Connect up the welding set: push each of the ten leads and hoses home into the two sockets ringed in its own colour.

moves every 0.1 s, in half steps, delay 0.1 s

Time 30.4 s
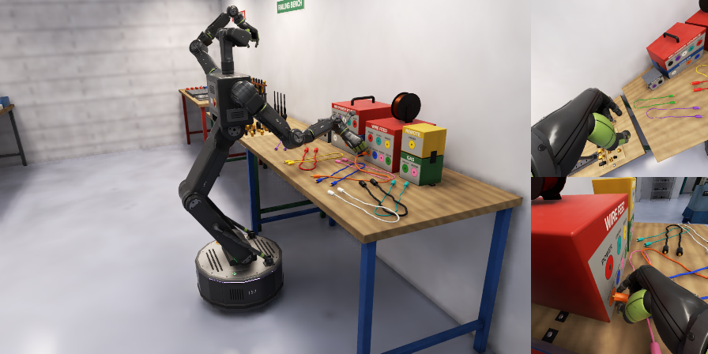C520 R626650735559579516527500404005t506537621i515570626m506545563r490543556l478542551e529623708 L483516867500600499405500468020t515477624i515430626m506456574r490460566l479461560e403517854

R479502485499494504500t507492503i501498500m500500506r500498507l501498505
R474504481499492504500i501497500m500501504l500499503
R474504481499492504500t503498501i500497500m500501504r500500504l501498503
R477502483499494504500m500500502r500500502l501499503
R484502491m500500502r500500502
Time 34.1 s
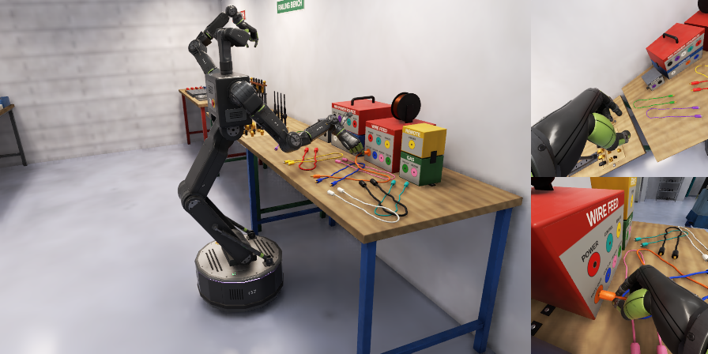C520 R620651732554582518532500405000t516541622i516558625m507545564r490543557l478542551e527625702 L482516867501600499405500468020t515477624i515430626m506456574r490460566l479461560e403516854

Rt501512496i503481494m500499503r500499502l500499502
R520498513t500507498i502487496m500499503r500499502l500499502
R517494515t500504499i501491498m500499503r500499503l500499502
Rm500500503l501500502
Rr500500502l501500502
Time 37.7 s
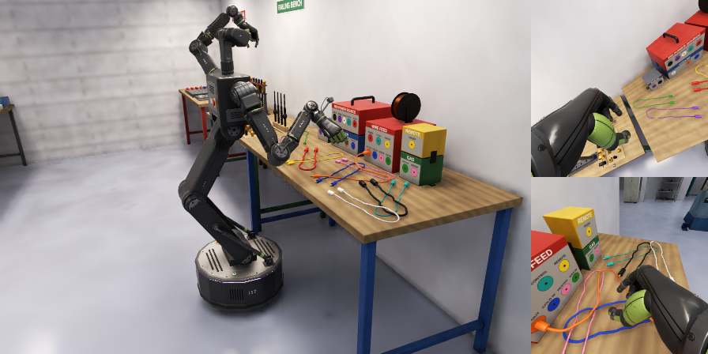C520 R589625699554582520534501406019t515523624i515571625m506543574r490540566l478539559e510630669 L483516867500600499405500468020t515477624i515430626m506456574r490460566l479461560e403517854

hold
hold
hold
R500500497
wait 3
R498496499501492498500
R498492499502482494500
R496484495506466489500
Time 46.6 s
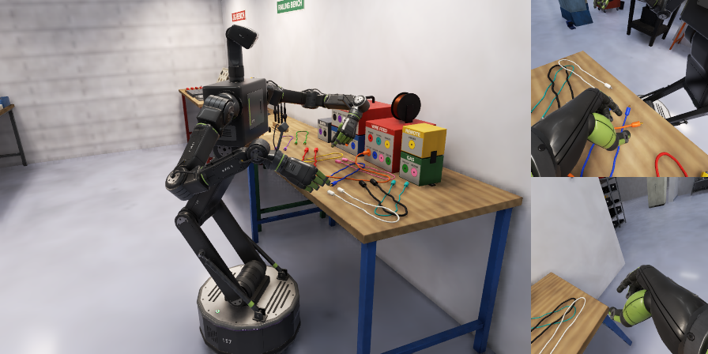C520 R539611535564562546559500419019t515523624i515571625m506543574r490540566l478539559e426614549 L574625685443579523518484597019t515477624i515430626m506456574r490460566l479461560e556583752

L467538483484530505500e514506478
L472530487486524505500e509504484
L477524491488520503500e507504488
L482516494490514503500e504504491
L488510496494508501500e502504494
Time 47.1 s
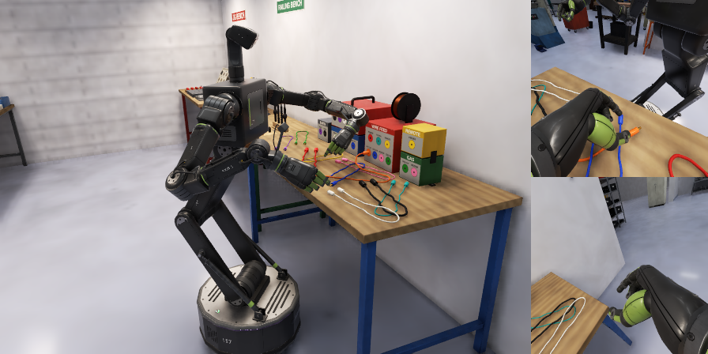C520 R539611535564562546559500419019t515523624i515571625m506543574r490540566l478539559e426614549 L566635681446580527542498591019t515477624i515430626m506456574r490460566l479461560e559585747

L494504498497504500500e501504496
Le501500498
hold
hold
hold
hold
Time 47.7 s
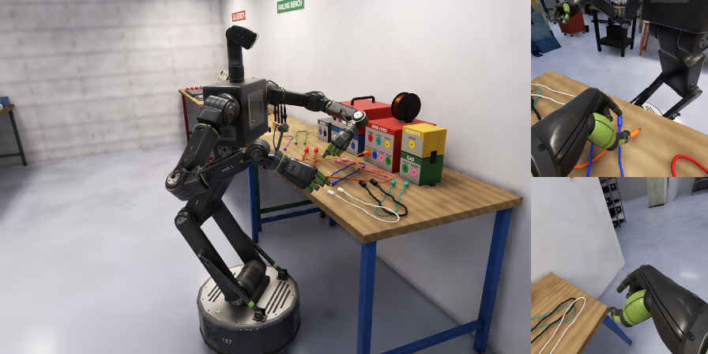C520 R539611535564562546559500419019t515523624i515571625m506543574r490540566l478539559e426614549 L565636681446580526544500590019t515477624i515430626m506456574r490460566l479461560e560585746

L498498503
L498498506
hold
hold
hold
L496512502
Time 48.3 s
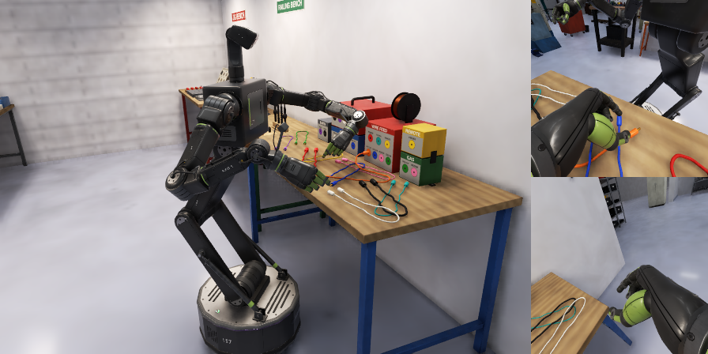C520 R539611535564562546559500419019t515523624i515571625m506543574r490540566l478539559e426614549 L565636682446580526544500590019t515477624i515430626m506456574r490460566l479461560e560585747

L495526504
L492550504
L491566506
L490570507
L491560506
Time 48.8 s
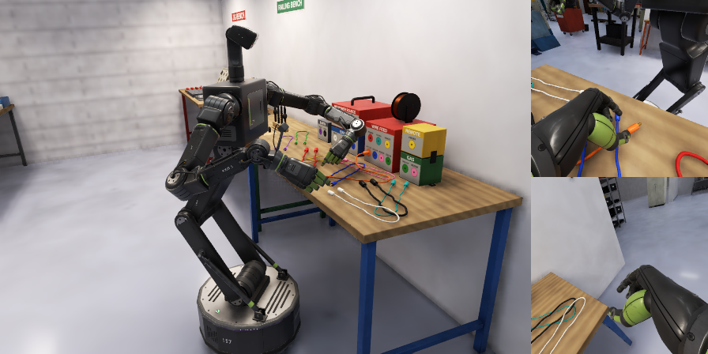C520 R539611535564562546559500419019t515523624i515571625m506543574r490540566l478539559e426614549 L564648682446580527544500590019t515477624i515430626m506456574r490460566l479461560e559589746

L493542502
L496524502
hold
L499500502
L499498502
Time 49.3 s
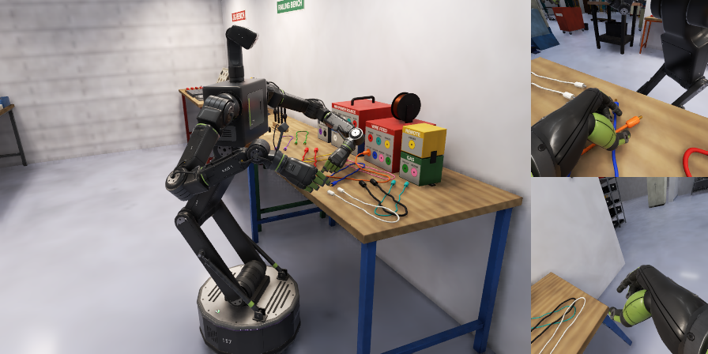C520 R539611535564562546559500419019t515523624i515571625m506543574r490540566l478539559e426614549 L563656683446580526544500590019t515477624i515430626m506456574r490460566l479461560e558593744

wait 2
Le494508501
Le487524500
Le483536500
Le482538497
Le479540495
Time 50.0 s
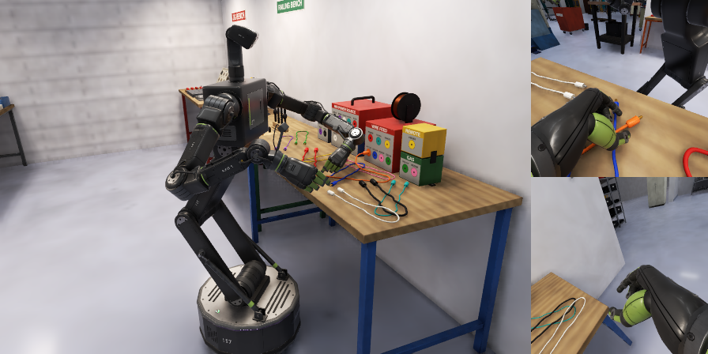C520 R539611535564562546559500419019t515523624i515571625m506543574r490540566l478539559e426614549 L563656683446580526544500590019t515477624i515430626m506456574r490460566l479461560e556598745

Le479540492
Le480540490
Le480540487
Le477540483
Le478540479
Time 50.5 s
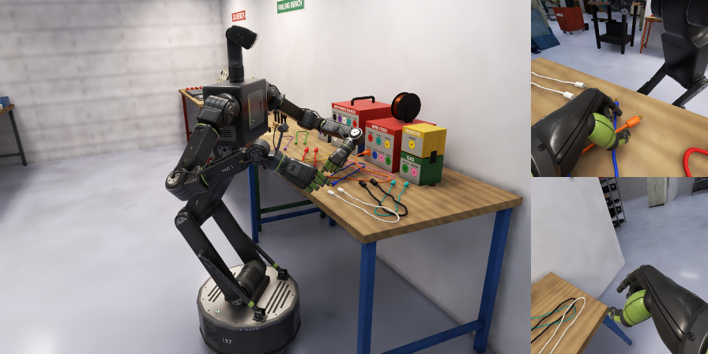C520 R539611535564562546559500419019t515523624i515571625m506543574r490540566l478539559e426614549 L563656683446580526544500590019t515477624i515430626m506456574r490460566l479461560e550609742

Le478540476
Le479540475
Le485528479
L497498500
hold
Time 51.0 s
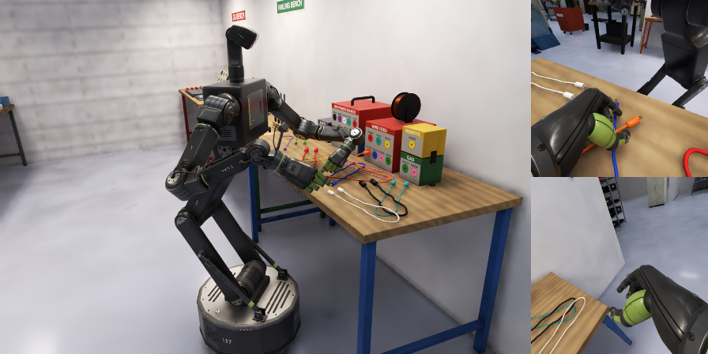C520 R539611535564562546559500419019t515523624i515571625m506543574r490540566l478539559e426614549 L563656683446580526544500590019t515477624i515430626m506456574r490460566l479461560e544619737

hold
hold
L498498503501492498500
L496496505501484498500e491492526
L494496508500474500500e486486542
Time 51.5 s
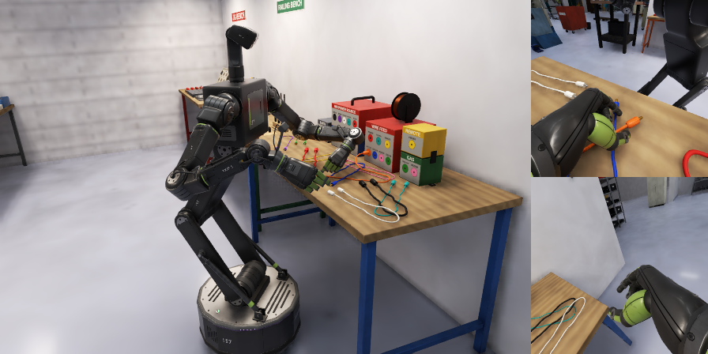C520 R539611534564562546559500419019t515523624i515571625m506543574r490540566l478539559e426614549 L563656683445580524540500592019t515477624i515430626m506456574r490460566l479461560e544619737

L494496511500468500500e480488547
L494498508500474500500
L496498505500484500500
L498498503500492500500
hold
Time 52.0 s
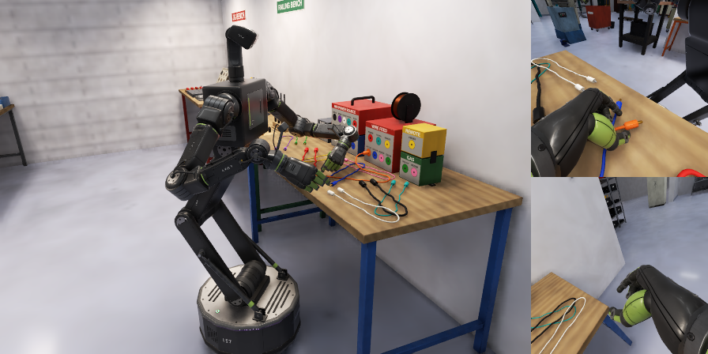C520 R539611535564562546559500419019t515523624i515571625m506543574r490540566l478539559e426614549 L561656684441580513520499598019t515477624i515430626m506456574r490460566l479461560e540617746

hold
hold
L497500500
L493504500
L490506500
L489506502
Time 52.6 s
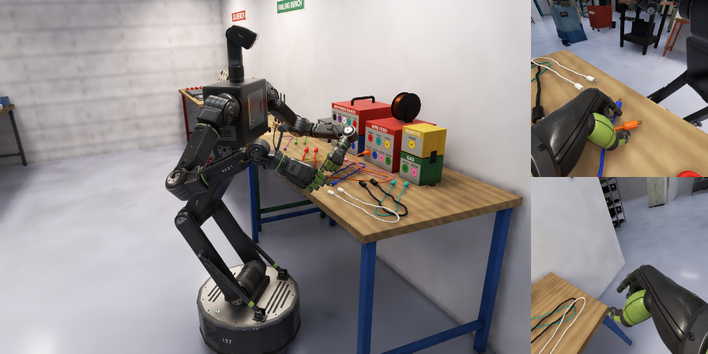C520 R539611535564562546559500419019t515523624i515571625m506543574r490540566l478539559e426614549 L561656684441580513520499598019t515477624i515430626m506456574r490460566l479461560e539617747

L489504502498500499500
L489504502
L489506502
L490508500
L492508501499500502500
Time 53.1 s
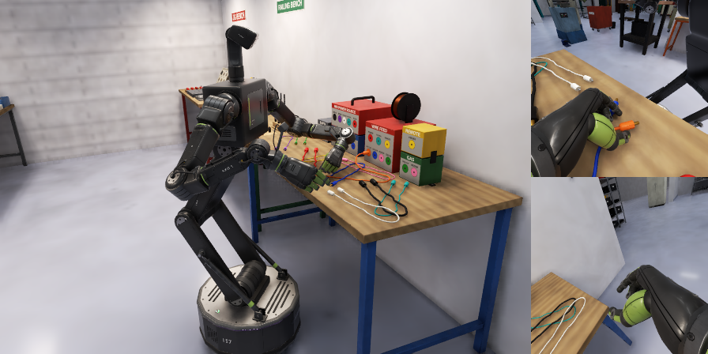C520 R539611535564562546559500419019t515523624i515571625m506543574r490540566l478539559e426614549 L558658684441580512520500598019t515477624i515430626m506456574r490460566l479461560e537617748

L492508501
L494508501
L496508502
L497510500
L497510500
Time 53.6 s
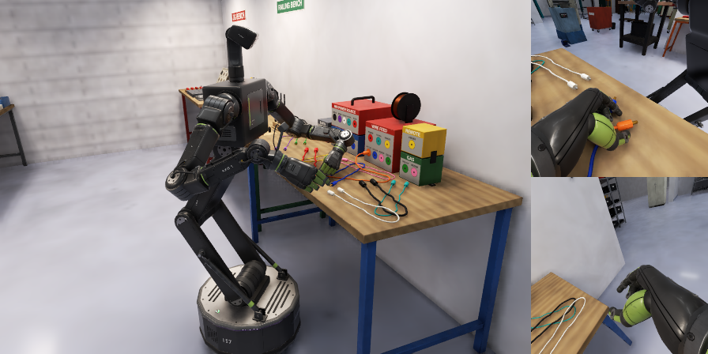C520 R539611535564562546559500419019t515523624i515571625m506543574r490540566l478539559e426614549 L557661684441580512520500598019t515477624i515430626m506456574r490460566l479461560e536618748

L499510502
L499510502
L499510502
L499498502
Lt499499500
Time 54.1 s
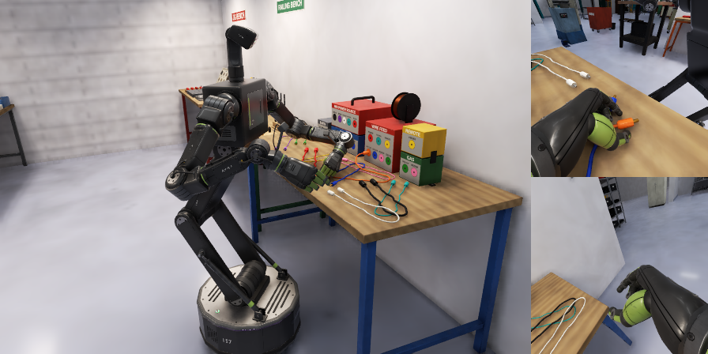C520 R539611535564561546559500419019t515523624i515571625m506543574r490540566l478539559e426614549 L557663684441580512520501598019t516477624i515430626m506456574r490460566l479461560e535619748

hold
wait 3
Lt500495500i500506500
hold
Li500507500
Lt500496500i500507500
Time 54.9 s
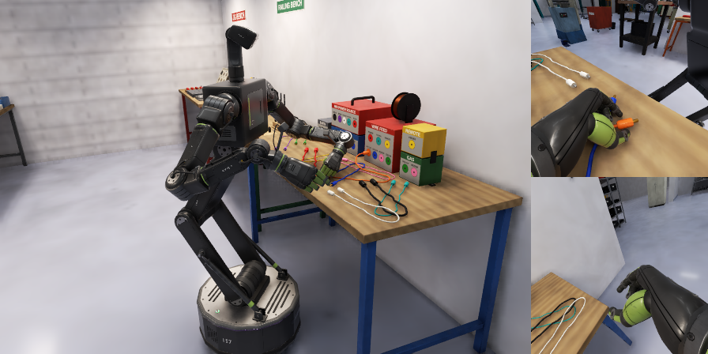C520 R539611535564562546559500419019t515523624i515571625m506543574r490540566l478539559e426614549 L557663684441580512520500598014t515473624i515434626m506456574r490460566l479461560e535619748

Lt500496500i501507500
Lt500496500i501507499
Lt500499500i501507499
Lt501489497i502513496m500500499r500500499l500500499
Lt502475491i504524489m500500497r500500497l501500497
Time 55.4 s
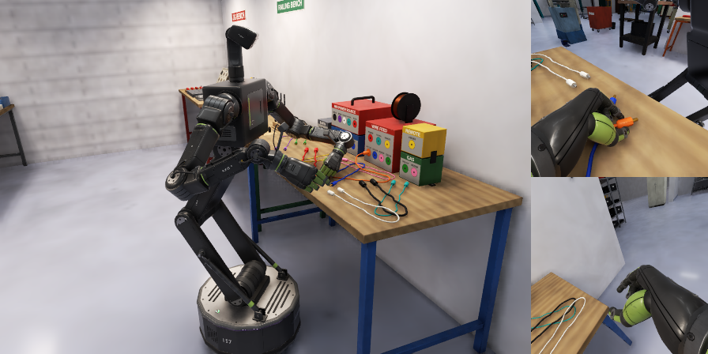C520 R539611535564562546559500419019t515523624i515571625m506543574r490540566l478539559e426614549 L557663684441580512520500598007t515470625i516441626m506456574r490460566l479461560e535619748

Lt504464483i507533481
Lt503470488i504527486m500500497r500500497l501499497
Lt503479492i502519491m500500497r500500497l501499497
Lt503484495i502515494m500500497
Lm500500497r500500497l500500498
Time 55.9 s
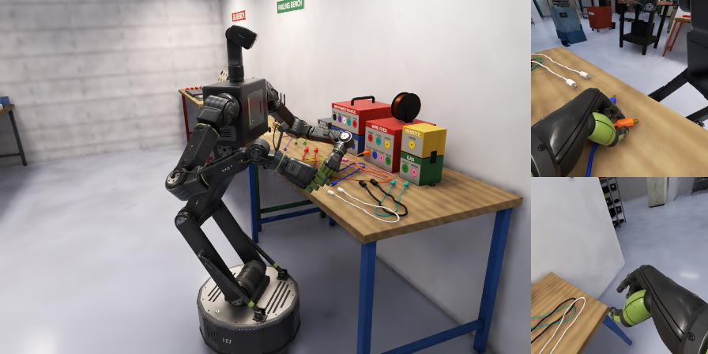C520 R539611535564562546559500419019t515523624i515571625m506543574r490540566l478539559e426614549 L557663684441580512520500598004t514468624i517443626m506456570r490460562l479460556e535619748

Lm500500497l500500498
L499496502m500500497r500499497l500500498
L499484502
L499468504t503484495m500500497r500499498l500499498
L503444517498490499500
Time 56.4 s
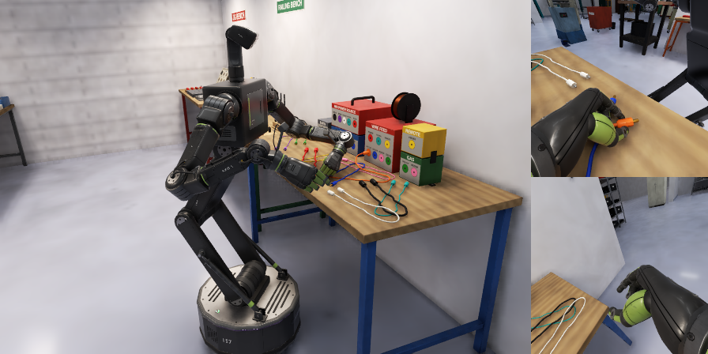C520 R539611535564562546559500419019t515523624i515571625m506543574r490540566l478539559e426614549 L557662684441580512520500598005t515469624i517443626m506456566r490459558l479460552e535619748

L507426535498476499500
L513426560500460500500m500499498r499499499l500499499
L517434577500448500500t504480493i502519492m500499499l500499500
L518446580500446500500t504477491i503522490r500498499
L517456575500450500500t505473489i505525488e439430572
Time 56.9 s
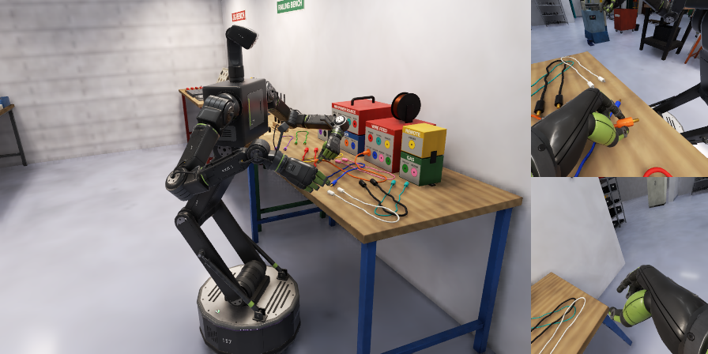C520 R539611535564561546559500419019t515523624i515571625m506543574r490540566l478539559e426614549 L560645695441580495492500600005t515469624i516443625m506455563r490458556l478458551e528607765

L516460569501454498500t505470487i506528485e433464547
L516464566501454498500t506468485i507531483e424494529
L514466568500452500500t506466484i507533481
L515466573500448500500
L518468580501442498500t505467484
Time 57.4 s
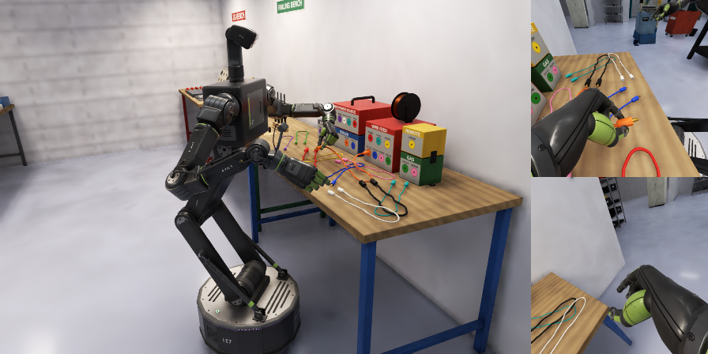C520 R539611535564561546559500419019t515523624i515571625m506543574r490540566l478539559e426614549 L565634713449581469448500586004t516468624i516443625m507455563r490457556l478458551e509599777

L519472586501436498500
L517474585501434498500
L517480582501434498500
L516486579502434501500e436510490
L516490576502432501500e438506489
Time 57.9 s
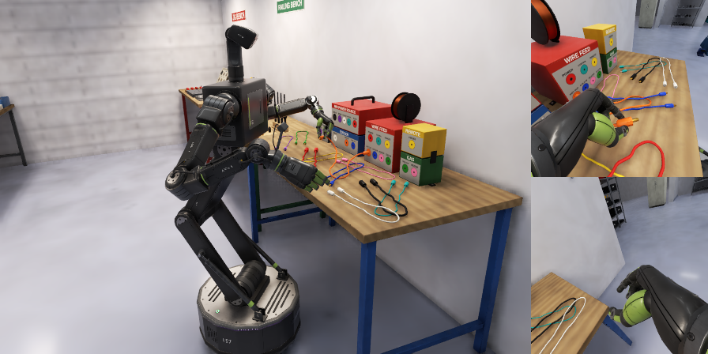C520 R539611535564561546559500419019t515523624i515571625m506543574r490540566l478539559e426614549 L570627735476581447409501542004t515468624i516443625m507455563r490457556l478458551e488604775

L517492575503432500500e443506486
L515496573503432500500t506468486i507531483
L515500571501432498500t505476491i505524489m500500499l500500499
L514502565501432498500t504484495i503517494r499499499
L514504562502430501500t503482494i504518493
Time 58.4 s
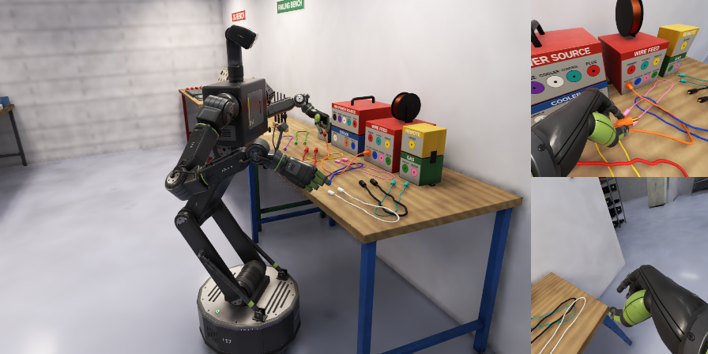C520 R539611535564562546559500419019t515523624i515571625m506543574r490540566l478539559e426614549 L575626756512582444402500479004t516468624i516443625m507455563r490457556l478458551e473606771

L513510557502428501500t501478492i504522490
L512514548502428501500t501475490i504527487l501500501
L510520540502428501500t502472488i502530484m500500501
L509522534502426501500t504469486i505533482r500500501
L508530523502426501500t504467485i507533481
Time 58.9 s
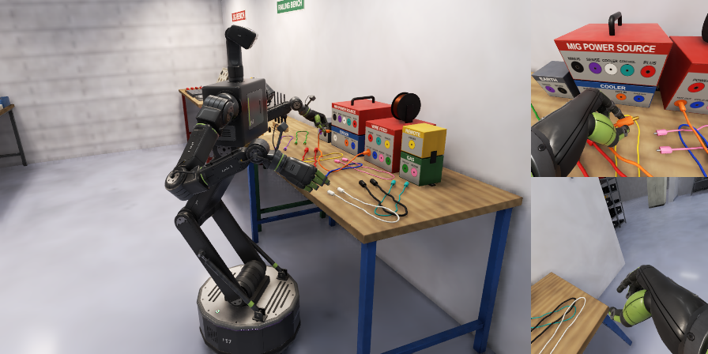C520 R539611535564561546559500419019t515523624i515571625m506543574r490540566l478539559e426614549 L579630771543583463435500424004t517468624i516443626m507455562r489456555l478458551e470613765

L505536514502426501500
L504540505502426501500t502467485
L503544502502426501500
L510548503500428503500e577546450
L519550504500432503500e586534457
